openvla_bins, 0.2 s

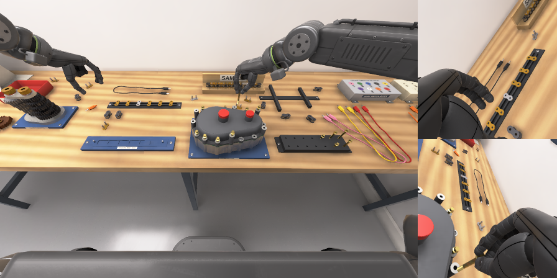R 103 -157 497, -9 55 83, -81 -53 26, 0, tips 12 33 104, 20 46 105, 5 44 105, -9 36 47, -18 35 43. L -360 -164 472, 1 60 80, -39 73 -55, 46, tips 13 -10 104, 20 -69 105, 5 -68 105, -8 -34 55, -18 -33 50. Base. Head 0 53. Camera 1349, 0 -60 -80

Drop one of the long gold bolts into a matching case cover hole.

125 130 132 128 128 128 0 127 127 129 128 128 128 128 128 128 128 128 128 128 128 128 128 128 128 128 128 128 147 128 128 128 128 128 128 128 128 128 128 128 128 128 128 128 128 128 128 128 128
